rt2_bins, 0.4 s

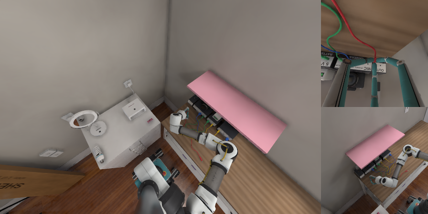R 617 220 809, 74 7 -67, 19 93 30, 9, tips 0 -8 198, 8 8 199, -11 7 200. Base. Camera 129 46 1758, 30 36 -89, 76 -65 0

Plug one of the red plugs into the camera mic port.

0 158 125 121 127 126 105 255 128 128 128 128 128 128 128 128 128 128 128 128
